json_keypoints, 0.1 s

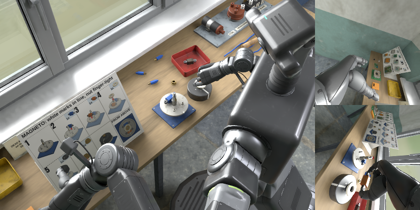R 287 -270 138, 46 -33 -83, 57 82 -1, 39, tips 15 9 124, 15 82 126, 6 45 63, -10 43 56, -22 42 51. L 375 479 462, 76 -1 -65, 12 -98 14, 96, tips 15 12 123, 21 -106 124, 4 -106 125, -13 -107 122, -28 -104 102. Base. Camera -7 601 1237, 30 -50 -81, -87 -49 -2
{"right": {"points": [232.5, -231.0, 237.1, 270.5, -294.5, 138.1, 304.3, -245.6, 137.5], "thumb": [15.1, 9.0, 124.4], "index": [14.8, 82.1, 125.5], "middle": [6.3, 44.7, 62.8], "ring": [-9.9, 43.2, 55.7], "little": [-21.9, 42.1, 51.1]}, "left": {"points": [284.4, 480.0, 540.2, 382.0, 422.3, 470.2, 368.7, 536.3, 453.7], "thumb": [15.0, 12.0, 123.1], "index": [21.1, -105.6, 124.2], "middle": [3.9, -106.2, 125.3], "ring": [-12.6, -106.9, 121.5], "little": [-28.2, -104.4, 102.2]}, "base": [0.0, 0.0, 0.000]}

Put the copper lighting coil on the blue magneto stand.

{"right": {"points": [248.6, -190.6, 248.3, 296.8, -242.1, 148.7, 317.7, -203.0, 148.5], "thumb": [15.9, 22.7, 123.5], "index": [15.8, 68.2, 124.4], "middle": [6.3, 44.8, 62.8], "ring": [-10.0, 43.5, 55.6], "little": [-21.5, 42.1, 51.1]}, "left": {"points": [284.4, 480.1, 540.2, 382.0, 422.3, 470.2, 368.7, 536.3, 453.6]}, "base": [0.0, 0.1, 0.000]}
